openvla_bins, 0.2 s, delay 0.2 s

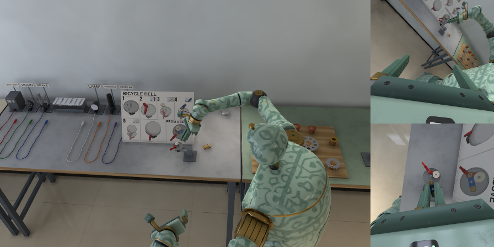R -6 77 1846, -42 74 53, -24 -65 72, 11. L -53 359 1276, 5 -11 99, 85 -52 -10, 110. Base. Camera 1433, -5 -74 -67

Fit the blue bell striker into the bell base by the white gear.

116 132 128 128 128 128 0 128 128 128 128 128 128 255 128 128 128
